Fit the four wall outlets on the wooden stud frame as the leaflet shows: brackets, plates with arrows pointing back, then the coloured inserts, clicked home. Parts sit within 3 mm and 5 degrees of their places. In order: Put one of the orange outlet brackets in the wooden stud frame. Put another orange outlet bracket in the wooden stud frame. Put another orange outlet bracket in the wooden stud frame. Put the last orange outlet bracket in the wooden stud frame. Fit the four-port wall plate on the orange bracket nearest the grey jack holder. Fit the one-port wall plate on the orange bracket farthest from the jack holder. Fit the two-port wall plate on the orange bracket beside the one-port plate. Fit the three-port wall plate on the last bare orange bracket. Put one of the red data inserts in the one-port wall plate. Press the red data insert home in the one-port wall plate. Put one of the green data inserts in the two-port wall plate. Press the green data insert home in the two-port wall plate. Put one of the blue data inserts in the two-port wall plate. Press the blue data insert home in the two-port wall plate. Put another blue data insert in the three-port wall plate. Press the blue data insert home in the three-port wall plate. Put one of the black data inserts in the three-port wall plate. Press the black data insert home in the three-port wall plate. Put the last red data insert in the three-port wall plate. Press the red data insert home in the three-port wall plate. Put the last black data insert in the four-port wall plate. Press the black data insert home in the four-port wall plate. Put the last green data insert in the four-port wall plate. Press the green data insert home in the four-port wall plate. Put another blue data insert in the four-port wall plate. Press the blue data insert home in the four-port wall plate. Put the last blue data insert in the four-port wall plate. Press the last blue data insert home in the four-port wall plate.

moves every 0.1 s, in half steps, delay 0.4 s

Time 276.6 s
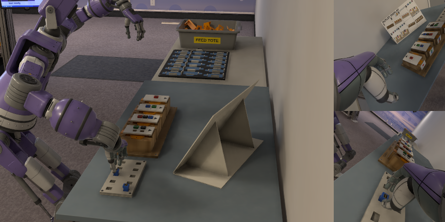C523 R454698596502599510517490598027t515526624i524568626m506568625r490541566e388619576 L459630797500600500419500559048t515485625i524422625m506421625r490460567e378617828

Rt500499500i500501500m501500500r500501500
Rt500501501i500498501m500496500r500500501
hold
R500496500t500503500i500496500m500496500
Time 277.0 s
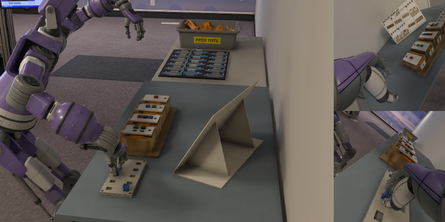C523 R454701596502599510517490598021t515530624i523565625m506566625r490540566e390621576 L459630797500600500419500559048t515485625i524422625m506421625r490460567e378617828

R500486500t500504500i500495500m500495500
R500470500t499500500i500495500
R500454500t500501500i500499500m500499500
R498458499t500507498i500499499m500499499r500500499
